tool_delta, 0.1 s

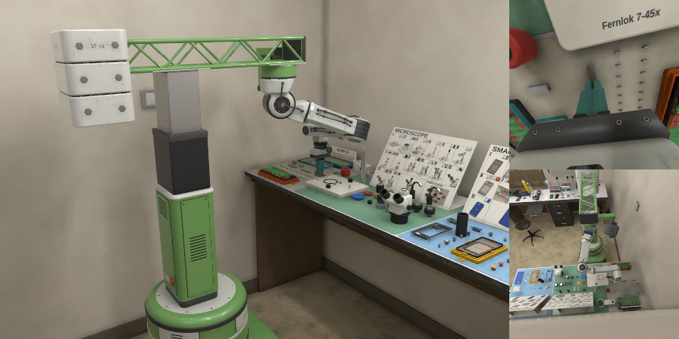R 315 641 2164, 0 100 0, -85 0 -53, 4. Base. Camera 671, -1 28 96, 100 3 0

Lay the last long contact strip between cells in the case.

R500500500500500500496 B500500500
